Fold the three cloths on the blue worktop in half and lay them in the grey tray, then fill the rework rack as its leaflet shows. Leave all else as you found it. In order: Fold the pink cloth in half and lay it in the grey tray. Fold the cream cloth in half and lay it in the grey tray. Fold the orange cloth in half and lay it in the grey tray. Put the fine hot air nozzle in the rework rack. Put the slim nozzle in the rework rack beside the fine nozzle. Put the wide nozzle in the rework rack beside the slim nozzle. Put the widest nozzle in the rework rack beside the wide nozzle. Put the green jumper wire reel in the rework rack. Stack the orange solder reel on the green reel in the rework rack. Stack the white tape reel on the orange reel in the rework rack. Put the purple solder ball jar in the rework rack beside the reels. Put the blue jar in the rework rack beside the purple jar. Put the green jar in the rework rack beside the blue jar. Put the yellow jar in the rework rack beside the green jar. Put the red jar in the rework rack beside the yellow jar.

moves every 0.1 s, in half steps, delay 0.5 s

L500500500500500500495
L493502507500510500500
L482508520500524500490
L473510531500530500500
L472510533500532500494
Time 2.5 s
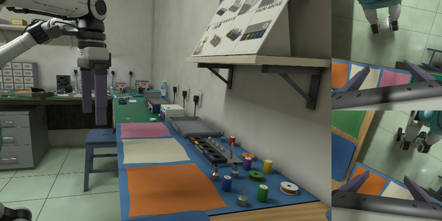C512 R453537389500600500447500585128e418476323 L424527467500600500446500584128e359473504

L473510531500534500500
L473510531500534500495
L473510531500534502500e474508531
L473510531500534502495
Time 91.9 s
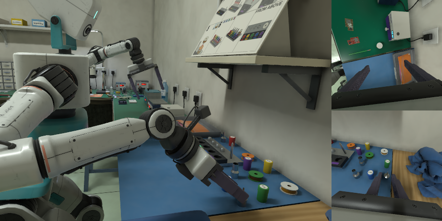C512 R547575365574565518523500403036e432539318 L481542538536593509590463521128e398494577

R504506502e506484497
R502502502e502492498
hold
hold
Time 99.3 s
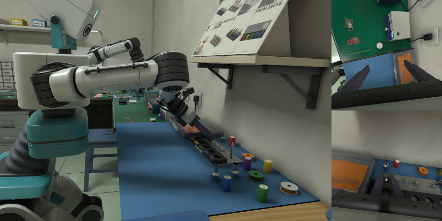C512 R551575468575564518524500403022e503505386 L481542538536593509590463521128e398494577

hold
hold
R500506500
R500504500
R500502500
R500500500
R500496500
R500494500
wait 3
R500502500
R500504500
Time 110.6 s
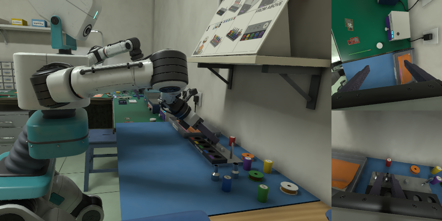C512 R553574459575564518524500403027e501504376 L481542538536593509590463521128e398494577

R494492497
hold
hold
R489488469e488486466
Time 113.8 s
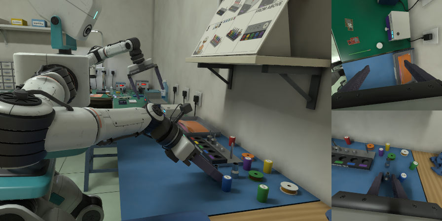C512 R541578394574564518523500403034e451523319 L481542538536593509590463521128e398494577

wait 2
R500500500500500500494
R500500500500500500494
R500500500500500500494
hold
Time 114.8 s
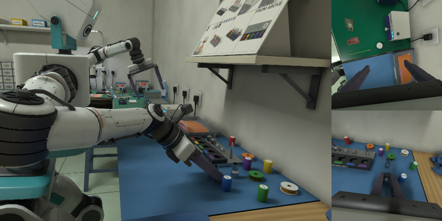C512 R541578394574564518523500403022e451523319 L481542538536593509590463521128e398494577

R500484500
R500468500
R500464500
R502468502
R503474512
R501476526
R503478545
R504480559
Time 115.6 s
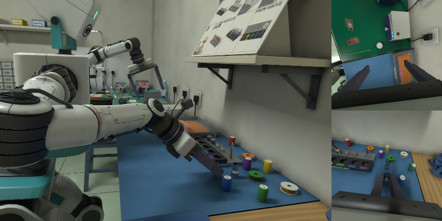C512 R541573394574564518523500403022e451523319 L481542538536593509590463521128e398494577

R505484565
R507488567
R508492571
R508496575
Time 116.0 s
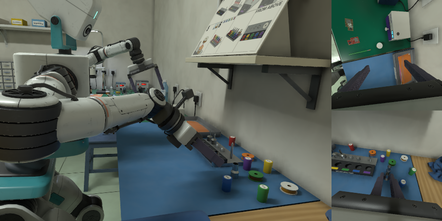C512 R541567400574564518523500403022e457521321 L481542538536593509590463521128e398494577

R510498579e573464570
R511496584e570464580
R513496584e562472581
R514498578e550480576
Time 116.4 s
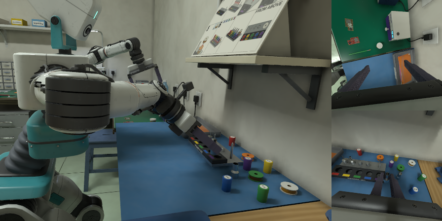C512 R543564415574564518523500403023e473513331 L481542538536593509590463521128e398494577

R517498568
R520500556
R527504545
R532506538
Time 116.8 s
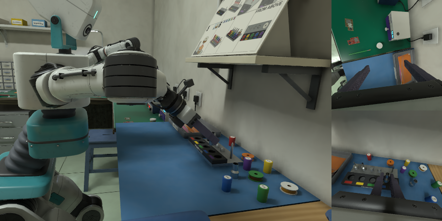C512 R546564433574565517523500403022e489506347 L481542539536593509590463521128e398494577

R529512527
R524514519
R513516509
R504518502
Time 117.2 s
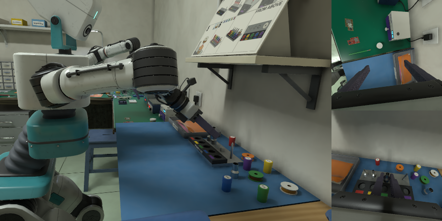C512 R550564446574565518523500403022e496504361 L481542538536593509590463521128e398494577

R500518500e502502502
R500518500
R500514500
R498516500
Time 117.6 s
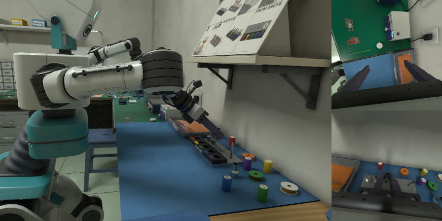C512 R556567450574564518523500403022e498506365 L481542538536593509590463521128e398494577

R500514500
R500512500
R500512500
R498512500
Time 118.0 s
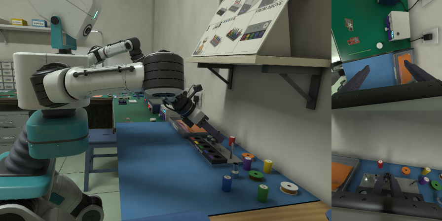C512 R556571450574564518523500403022e499507366 L481542538536593509590463521128e398494577

R500510500
R500508500
hold
hold
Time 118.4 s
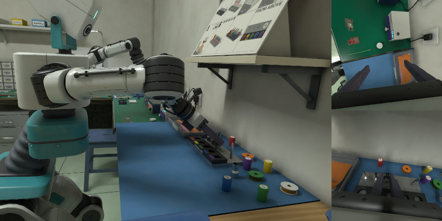C512 R556574450575564518523500403022e499508366 L481542538536593509590463521128e398494577

R498502500
R498500500500500500510
R498500500500500500505
hold
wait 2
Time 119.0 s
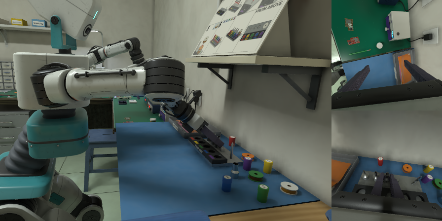C512 R556575450575564518523500403022e499509366 L481542538536593509590463521128e398494577

hold
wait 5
R498494498
R492488497
R484480496
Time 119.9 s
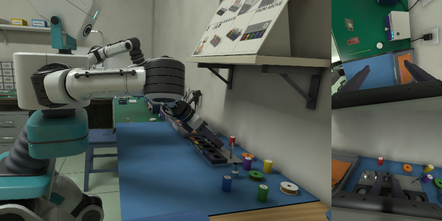C512 R555575450575564518523500403027e499509366 L481542538536593509590463521128e398494577

R478472496
R471464493e491476487
R469462493
R480474496
hold
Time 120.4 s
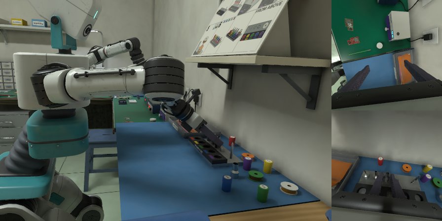C512 R553573449575564518523500403027e499508365 L481542538536593509590463521128e398494577

R500500500
hold
R498498496
R495490473
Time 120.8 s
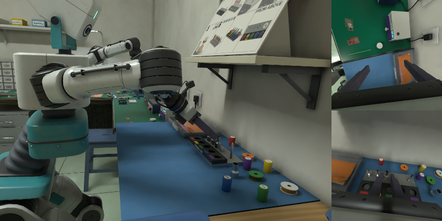C512 R548566448575564518523500403027e497504363 L481542538536593509590463521128e398494577

R492482447
R489482432 L500500500
R491486431500500502507
R496492429
R500494428e447512430
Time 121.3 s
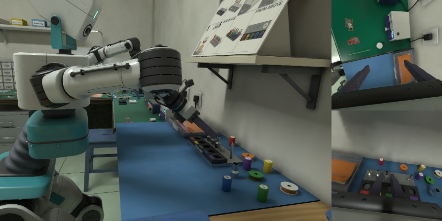C512 R547565447575564518523500403027e496504361 L481542539536593509590463521128e398494577

R503500418
R506504410
R510510405
R512512405
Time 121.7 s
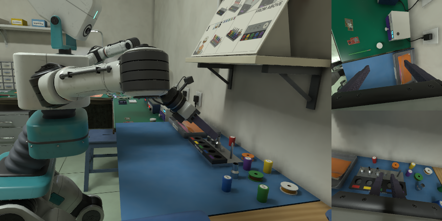C512 R545561433574564518523501403027e487506345 L481542539536593508590463521128e398494577

R511514421
R508518443
R514526467
R518536486
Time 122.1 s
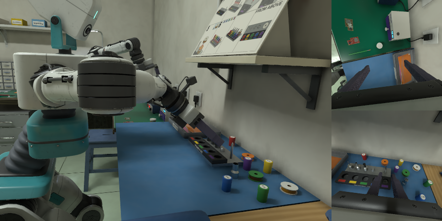C512 R546562414574565518523501403034e471513329 L481542539536593508590463521128e398494577

R521540496
R522538502
R520530504
R514522503
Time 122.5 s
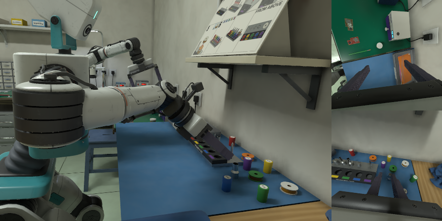C512 R548565399574565518523501403034e459519322 L481542539536593508590463521128e398494577

R510516503
R510514501
R510512501
R508508503
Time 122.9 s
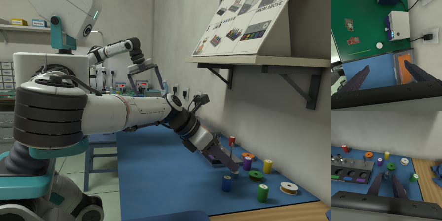C512 R553574398574565518523500403034e463518324 L481542539536593509590463521128e398494577

hold
hold
hold
R500500500500500500494
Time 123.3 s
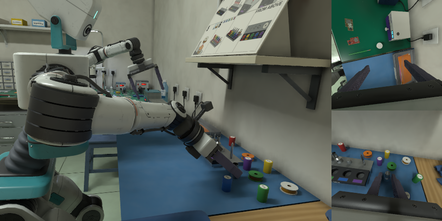C512 R555577398574565518523500403034e465518325 L481542539536593509590463521128e398494577

hold
hold
R500500500500500500494
hold
R500500500500500500494
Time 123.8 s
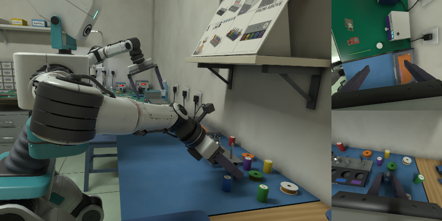C512 R556578399574565518523500403034e466518325 L481542539536593509590463521128e398494577

hold
R500500500500500500494
hold
hold
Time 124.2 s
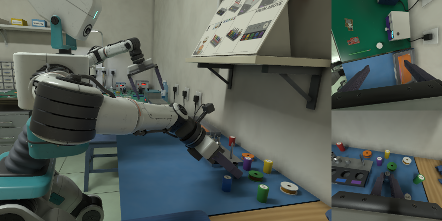C512 R556578399574565518523500403023e466518325 L481542539536593509590463521128e398494577

R498482500
R498466500
R496462500
R496466504
R492466517
R488466537
R482472556e537474526
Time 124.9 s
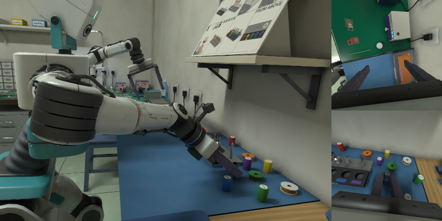C512 R556575399574564518523500403022e465518325 L481542539536593509590463521128e398494577

R481480568e550468536
R484486573e557468546
R486496577e559470551
R491498580e560472559
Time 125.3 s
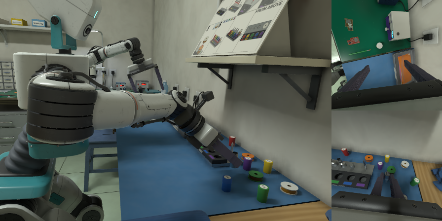C512 R554568401574564518523500403022e466517326 L481542539536593509590463521128e398494577

R496498578e557472566
R500498570
R506500559
R517504546
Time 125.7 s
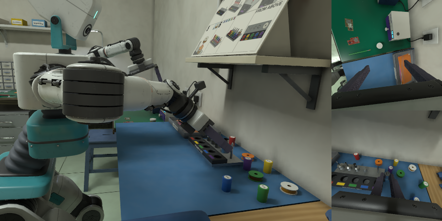C512 R551564416574565518523500403022e478510335 L481542539536593509590463521128e398494577

R528508537
R531512527
R528514519
R517516510
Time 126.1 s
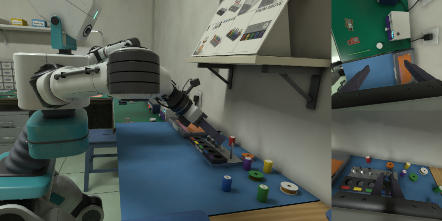C512 R550563432574565517523500403022e490505349 L481542539536593509590463521128e398494577

R506518503
R500518500
R500518500
R500516500
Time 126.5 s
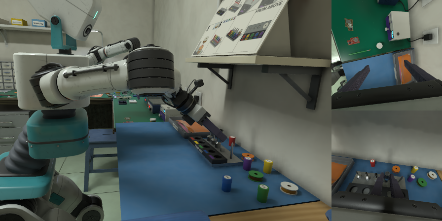C512 R556566440574565517523500403022e494505356 L481542539536593509590463521128e398494577

R500514500e502500502
R500514500e502500502
R500512500e502502502
R500512498
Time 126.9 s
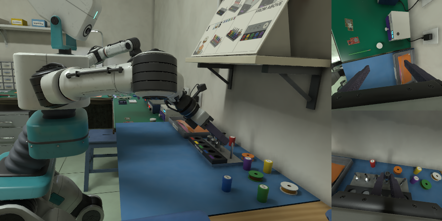C512 R557569441574565518523500403022e495507357 L481542539536593509590463521128e398494577

R498512500
R498510500
R498508500
hold
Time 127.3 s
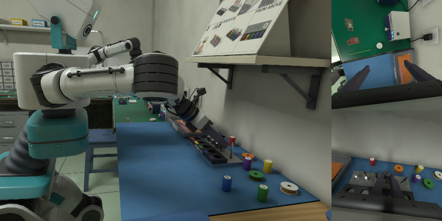C512 R558573441574564518523500403022e495508358 L481542539536593509590463521128e398494577

hold
hold
R498500502500500500510
R498500502500500500505
